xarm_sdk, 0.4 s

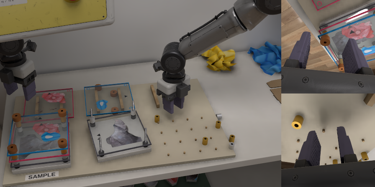R 70 -370 864, -6 -1 -100, 33 -95 -1, 31. L 164 76 966, 0 -1 -100, -70 -71 1, 56. Base. Camera -801 46 1628, 76 -26 -60, -33 -94 0
right.set_servo_cartesian([70.3, -369.5, 863.8, -179.6, 3.5, 19.0])
right.set_gripper_position(280)
left.set_servo_cartesian([163.9, 75.7, 965.5, 179.7, -0.1, -44.8])
left.set_gripper_position(506)
base.move(0.0, 0.0, 0.0)

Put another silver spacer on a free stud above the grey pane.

right.set_servo_cartesian([55.9, -409.5, 863.9, -179.8, 22.4, -19.6])
left.set_servo_cartesian([163.9, 75.6, 965.6, 179.7, -0.1, -44.8])
